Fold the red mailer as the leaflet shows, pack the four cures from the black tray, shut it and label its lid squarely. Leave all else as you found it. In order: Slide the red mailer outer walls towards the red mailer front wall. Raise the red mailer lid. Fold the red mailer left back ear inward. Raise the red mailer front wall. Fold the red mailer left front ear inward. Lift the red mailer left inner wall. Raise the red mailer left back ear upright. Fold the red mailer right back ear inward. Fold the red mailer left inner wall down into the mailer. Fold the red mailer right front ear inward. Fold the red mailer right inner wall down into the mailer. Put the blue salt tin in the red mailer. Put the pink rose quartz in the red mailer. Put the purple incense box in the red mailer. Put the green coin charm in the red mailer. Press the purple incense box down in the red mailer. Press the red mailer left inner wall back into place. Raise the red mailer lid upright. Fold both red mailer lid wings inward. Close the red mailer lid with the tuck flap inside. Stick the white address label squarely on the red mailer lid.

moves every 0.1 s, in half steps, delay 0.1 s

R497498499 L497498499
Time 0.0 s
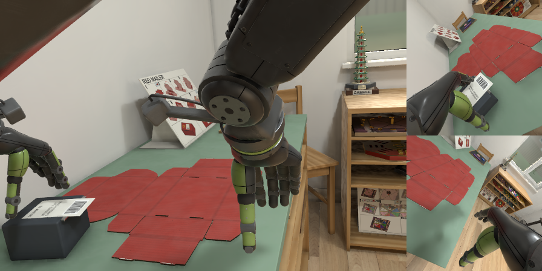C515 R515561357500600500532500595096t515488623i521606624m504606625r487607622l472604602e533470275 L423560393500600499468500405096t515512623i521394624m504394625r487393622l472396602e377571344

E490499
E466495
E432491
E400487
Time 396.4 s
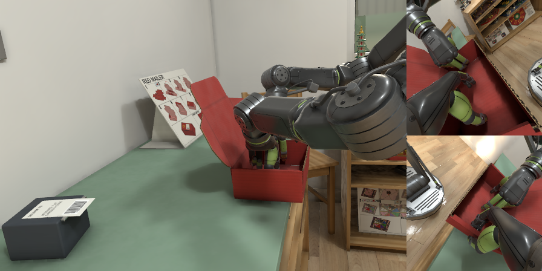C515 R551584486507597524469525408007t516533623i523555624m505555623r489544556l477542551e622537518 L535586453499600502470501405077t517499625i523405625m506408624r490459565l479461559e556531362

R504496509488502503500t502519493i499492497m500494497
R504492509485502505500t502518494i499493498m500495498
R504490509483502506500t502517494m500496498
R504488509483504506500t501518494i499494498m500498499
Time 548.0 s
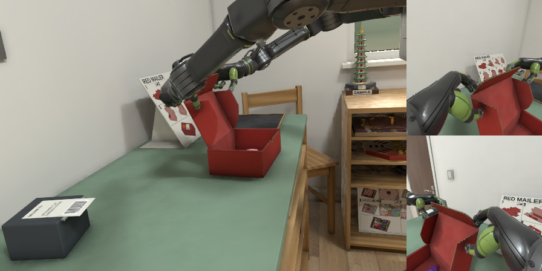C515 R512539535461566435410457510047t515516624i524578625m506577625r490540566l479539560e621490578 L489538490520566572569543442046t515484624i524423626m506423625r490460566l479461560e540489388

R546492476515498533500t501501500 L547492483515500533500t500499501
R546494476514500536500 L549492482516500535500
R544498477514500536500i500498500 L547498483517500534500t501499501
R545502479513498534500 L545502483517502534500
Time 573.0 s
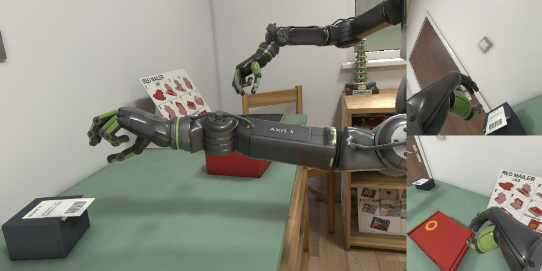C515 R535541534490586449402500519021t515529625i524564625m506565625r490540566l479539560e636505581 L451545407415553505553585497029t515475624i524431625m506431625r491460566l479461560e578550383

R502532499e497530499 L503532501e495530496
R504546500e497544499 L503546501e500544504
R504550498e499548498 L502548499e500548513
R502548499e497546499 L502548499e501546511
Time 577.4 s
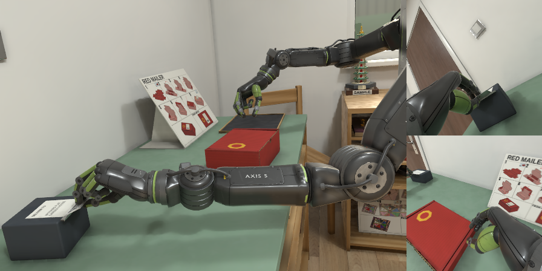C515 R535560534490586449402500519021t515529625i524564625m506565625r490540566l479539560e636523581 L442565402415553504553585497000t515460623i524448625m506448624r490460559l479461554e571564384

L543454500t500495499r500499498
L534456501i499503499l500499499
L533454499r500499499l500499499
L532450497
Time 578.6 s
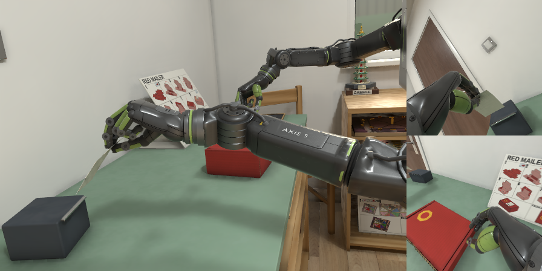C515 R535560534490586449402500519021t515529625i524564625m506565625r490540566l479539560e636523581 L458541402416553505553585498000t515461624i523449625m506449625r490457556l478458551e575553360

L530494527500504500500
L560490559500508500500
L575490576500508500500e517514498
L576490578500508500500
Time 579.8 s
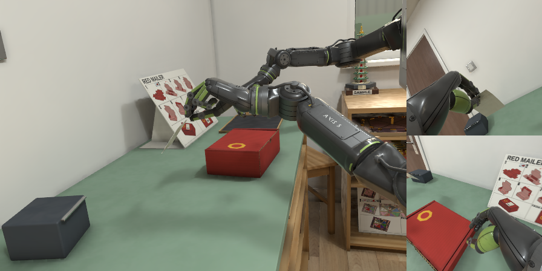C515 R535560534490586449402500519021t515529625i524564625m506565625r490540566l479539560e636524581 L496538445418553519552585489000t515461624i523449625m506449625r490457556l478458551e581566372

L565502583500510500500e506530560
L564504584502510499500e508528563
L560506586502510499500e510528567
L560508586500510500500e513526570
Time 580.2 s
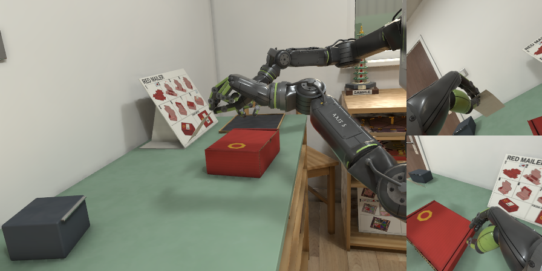C515 R535560534490586449402500519021t515529625i524564625m506565625r490540566l479539560e636524581 L511540467420554526552584485000t515461624i523449625m506449625r490457556l478458551e583572386

L558510587501510502500e518522570
L556512588501510502500e520518569
L555514589502510499500e516514566
L554514587502510499500e496502558
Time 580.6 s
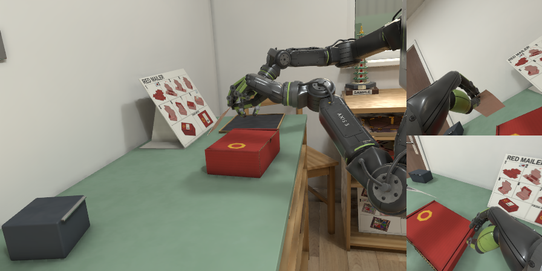C515 R535560534490586449402500519021t515529625i524564625m506565625r490540566l479539560e636524581 L522543486421553531550585482000t515461624i523449625m506449625r490457556l478458551e587576401

L554514587500510500500e493498556
L551514582500510500500e505500558
L535508554e509502540
L515502520
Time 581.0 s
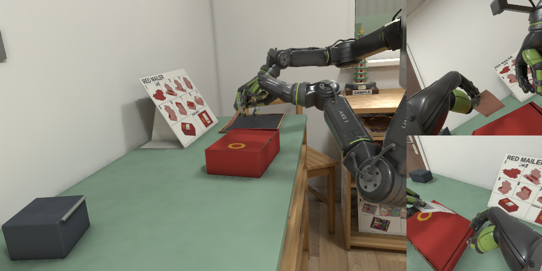C515 R535560534490586449402500519021t515529625i524564625m506565625r490540566l479539560e636524581 L532546503423553536549585479000t515461624i523449625m506449625r490457556l478458551e587576412

hold
hold
hold
hold
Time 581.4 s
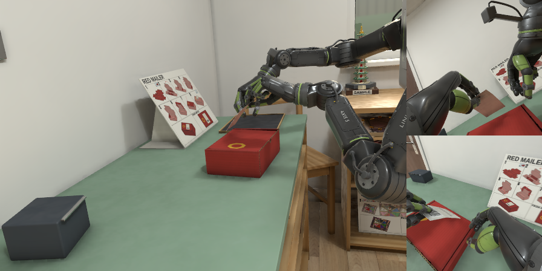C515 R535560534490586449402500519021t515529625i524564625m506565625r490540566l479539560e635524581 L532546504424553536549584479000t515461624i523449625m506449625r490457556l478458551e587576412

L500500496
L499500494
hold
hold
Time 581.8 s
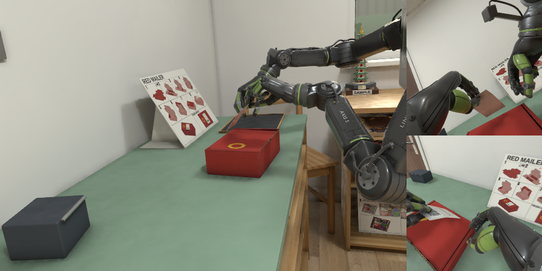C515 R535560534490586449402500519021t515529625i524564625m506565625r490540566l479539560e635524581 L532547503424553536549584479000t515461624i523449625m506449625r490457556l478458551e587576411

hold
L500506496500498500500m500504498
L496514493498496501500
L496518493498496501500
L496518493498496501500
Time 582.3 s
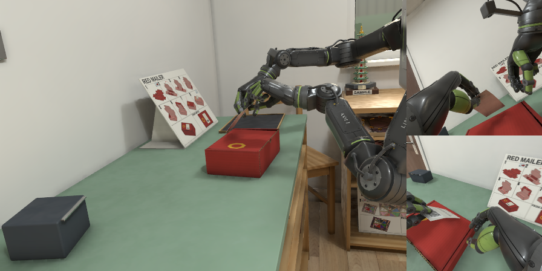C515 R535560534490586449402500519021t515529625i524564625m506565625r490540566l479539560e635524581 L531549502423554534549584479000t515461624i523449625m507449625r490457556l478458551e588577411

L497514495
R499500494 L500510496
R494508480 L501508497
R486518464 L503510496
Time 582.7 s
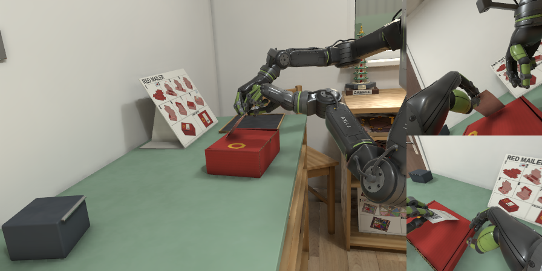C515 R535561533490586449402500519021t515529625i524564625m506565625r490540566l479539560e635524581 L531552502422553533549584479000t515461624i523449625m507449625r490457556l478458551e589577410

R483524457502498499500 L511514495
R483524459 L518520491
R491520473500500500500 L520522490
R499518489 L518522491
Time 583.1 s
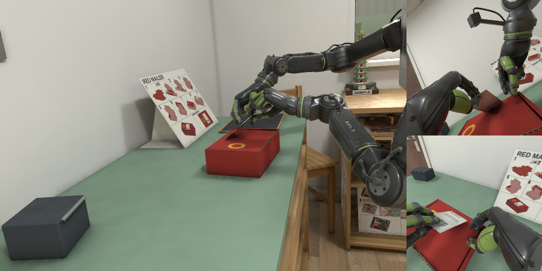C515 R531566525491586449402500518021t515529625i524564625m506565625r490540566l479539560e629528577 L534557501422554533549584480000t515461624i523449625m507449625r490457556l478458551e592578408

R502516499 L516524492
R502514499 L516526492e508502485
R501510497 L513528491
Rm500501501 L510526493
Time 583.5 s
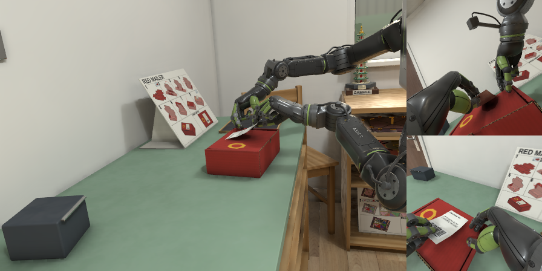C515 R531569525490586449402499519020t515529625i524564625m507563624r490540566l479539560e629529577 L537562499422553533549585479000t515461624i523449625m507449625r490457556l478458551e595579404

Rm500501502 L505516497
R504508498m499502502 L504506498i500503499m499505497
Rm499503503
hold
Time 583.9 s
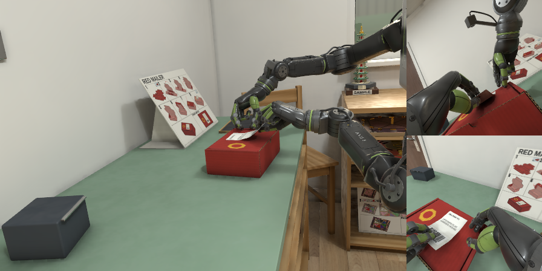C515 R531569525490586449402499519020t515529625i524564625m506562624r490540566l479539560e629529577 L538565499422553533549585480000t515461624i524449625m506449625r490457556l478458551e596579404

Lt500495498i499502499m500503498
Rm500504503 Lt500498500i499501500m500501500
Rm500505503 L499498498t500501500i500499500m500499500
Lt500503500i500497500m500497500
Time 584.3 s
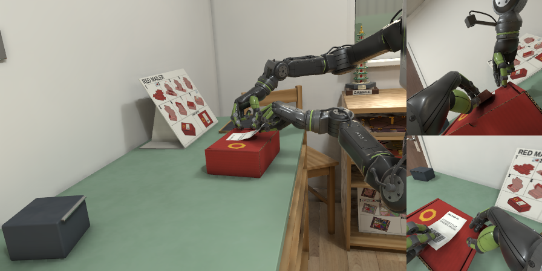C515 R531568525490586449402499519020t515529625i524564625m506562625r490540566l479539560e629529577 L538565499422553533549585479000t515461624i524448626m506449625r490457556l478458551e596579404

Lt500505500i501492501m500495500
Rm500506503 Lt500514500i500490499m500486500r500502503l501502504
Lt500515500i500489500r500502506l500501503
Rm500507503 Lt499513499r500500505l501502506
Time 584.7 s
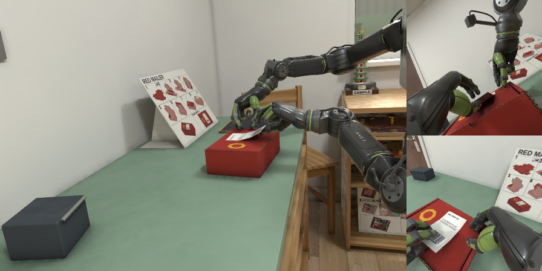C515 R531568525490586449402499519020t515529625i524564625m506562625r490540566l479539560e629529577 L537565499422553533549585479021t516473624i524438625m506437625r490459559l478460553e596579404

Lt499508499r500500503l500501503
Lr500500502l500500503
Rm499508503 Lt499502500r500500502l500500502
Rm499508503 Lt499500501r500500502
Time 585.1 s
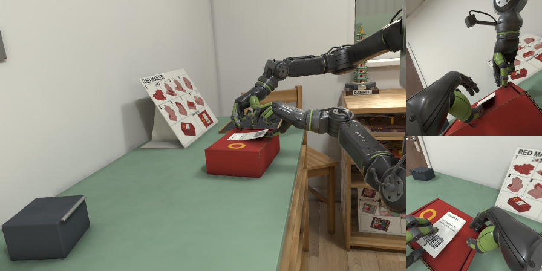C515 R531568525490586449402499519020t515529625i524564625m506563625r490540566l479539560e629529577 L538565499422553533549585480032t515481623i524434626m506434625r490459563l478460557e596579404

Lt499498501r500500502l501500501
Rm500508503 Lt500497501l501500501
Lt500496500r500501501
Rm500509503 Lt500496500r500501501
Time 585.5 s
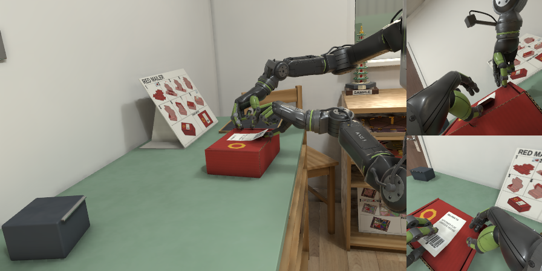C515 R531568525490586449402499519020t515529625i524564625m506563625r490540566l479539560e629529577 L538565499422553533549585479029t514478625i524434626m506434625r490459565l479461559e596579404

Lt501496500l500500501
Rm500509504
L497500499t501498500
Rm500509504
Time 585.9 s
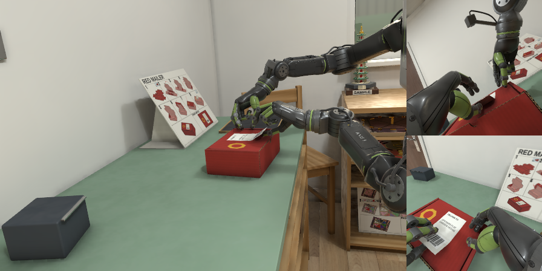C515 R531568525490586449402499519020t515529625i524564625m506564625r490540566l479539560e629529577 L537565499422553533549585479025t515475624i524434626m506434625r490460566l479461560e596579404

hold
Rm500510504
hold
L509498495
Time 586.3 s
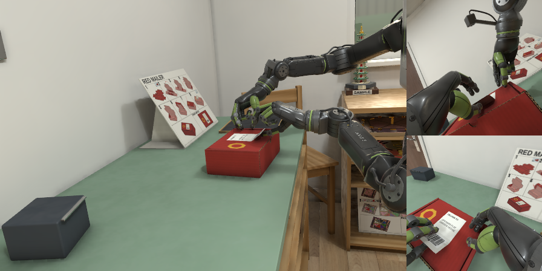C515 R531568525490586449402499519020t515529625i524564625m506564625r490540566l479539560e629529577 L537565499422553533549585479025t515474624i524434626m506434625r490460566l479461560e595579404

L523498488
L537498481t501500500
L545498474
Rm500511504 L536500479
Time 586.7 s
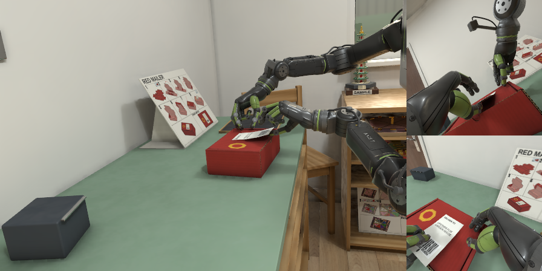C515 R531568525490586449402499519020t515529625i524564625m506564625r490540566l479539560e629529577 L545565496422553533549585479025t515474624i524434626m506434625r490460566l479461560e600580400

L518498491t500501500
hold
L497500499
hold
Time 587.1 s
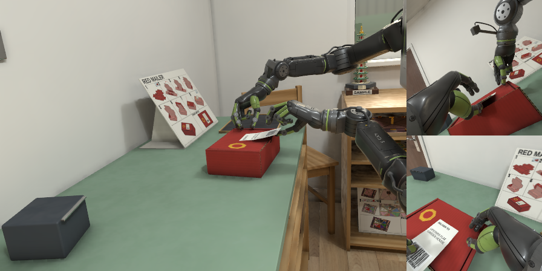C515 R531568525490586449402499519020t515529625i524564625m506564625r490540566l479539560e630529577 L547565495422553533549585479026t515475624i524434626m506434625r490460566l479461560e602581399

hold
Lt500499500i500506500m500504501
hold
Li500507499m500505500
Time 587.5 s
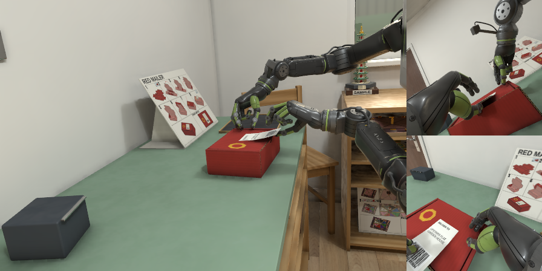C515 R531568525490586449402499519021t515529625i524564625m506564625r490540566l479539560e630529577 L547565495422553533549585479022t515474624i524438626m506437626r490460566l479461560e602581399

Li500507500m500506500
Li500506500m500506500
Li500506500m500506500
Li500505500m500506500
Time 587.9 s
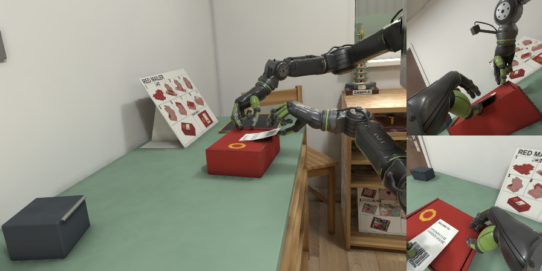C515 R531568525490586449402499519021t515529625i524564625m506564625r490540566l479539560e630529577 L547565495422553533549585479014t515474624i524446626m506444626r490460566l479461560e602581399

Lt500497499i499502499m500501499
Lt500493498i499503498m500501498r500500499l500500499
Lt500490498i499504498m500502498r500500497l500500497
Li500500499l501500497
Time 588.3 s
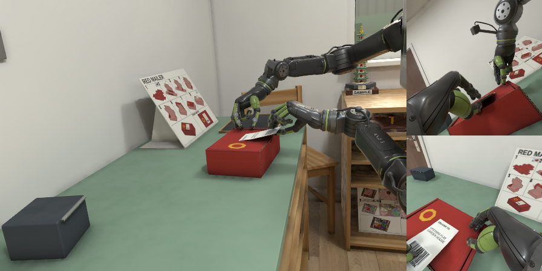C515 R531568525490586449402499519021t515529625i524564625m506564625r490540566l479539560e630529577 L547565495422553533549585479002t515468623i522454624m506447624r490460565l478460558e602581399

Lt500494499i500499499m500504499r500500497
Lr500500497l501499498
Lt501495500i500501500m499503500l500500498
Lt501496500i501500500r500500497l500500498
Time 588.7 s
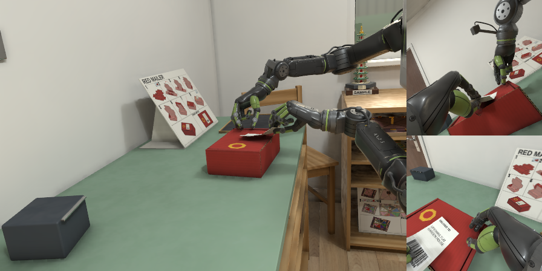C515 R531568525490586449402499519021t515529625i524564625m506564625r490540566l479539560e630529577 L547565495422553533549585479000t515465623i522455624m506450624r490460561l479460555e602581399

Ll500500498
Li499503499m500502500r500499498
Ll500499499
Lt500497499i499504498r500498499
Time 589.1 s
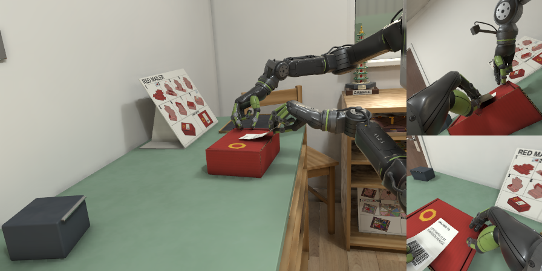C515 R531568525490586449402499519021t515529625i524564625m506564625r490540566l479539560e630529577 L547565495422553533549585479000t515465624i523453625m506451625r490459559l479460553e602581399

hold
hold
hold
L494480501e488498508
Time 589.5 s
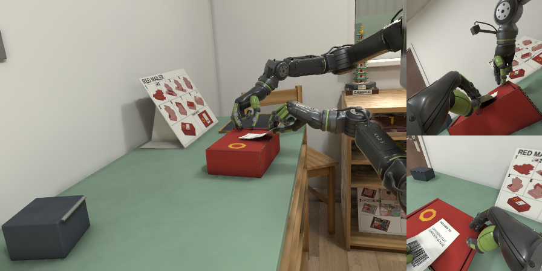C515 R531568525490586449402499519021t515529625i524564625m506564625r490540566l479539560e630529577 L547565495422553533549585479000t515465624i523454624m506451625r490458558l478459553e602581399

L488460504e482498518
L483452506e482498523
L480454508e481496525
L473460509500498500500t501495499m500503499
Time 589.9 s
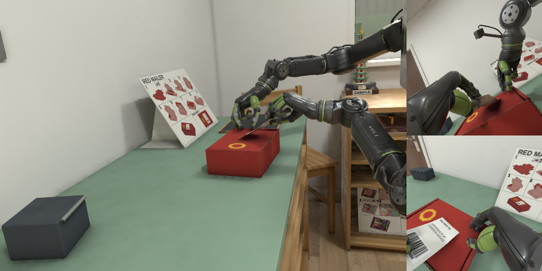C515 R531568525490586449402499519021t515529625i524564625m506565625r490540566l479539560e630529577 L544556496422553533549584479000t515465624i523454624m506451625r490458558l478459553e598580404

L468464512
L464472516500496500500
Rm500510504 L460478518500494500500
L458482519500494500500
